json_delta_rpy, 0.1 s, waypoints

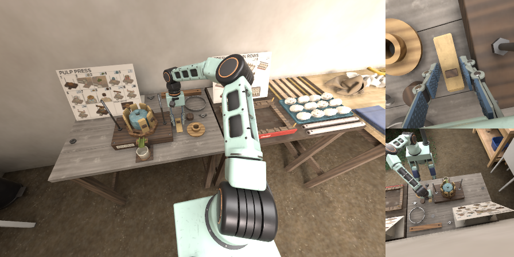R 573 100 31, -21 0 -98, 0 100 0, 43. Base. Camera -5 121 668, 62 -12 -78, -19 -98 0

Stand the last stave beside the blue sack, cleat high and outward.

{"arm": {"position": {"x": 0.2, "y": -0.1, "z": -5.6}, "rotation": {"roll": 0.0, "pitch": 0.1, "yaw": -0.3}}, "base": {"forward": -0.2, "left": -0.4, "turn_left": 0.0}}
